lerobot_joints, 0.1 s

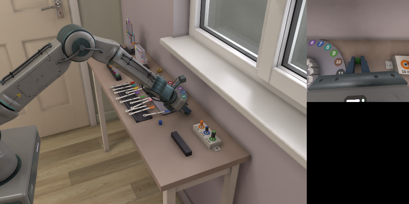R joints -20 55 -4 82 74 3 109, 774 228 23, 64 21 -74, 30 -95 -1, 16. Torso joints 481. Camera 419 -785 772, 17 82 -55, 98 -22 -3
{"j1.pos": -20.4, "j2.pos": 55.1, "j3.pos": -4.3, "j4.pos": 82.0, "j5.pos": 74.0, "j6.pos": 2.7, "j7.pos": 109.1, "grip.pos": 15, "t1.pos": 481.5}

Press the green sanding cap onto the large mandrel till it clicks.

{"j1.pos": -27.9, "j2.pos": 52.7, "j3.pos": -16.3, "j4.pos": 82.3, "j5.pos": 72.2, "j6.pos": 10.1, "j7.pos": 117.5, "grip.pos": 10, "t1.pos": 481.6}
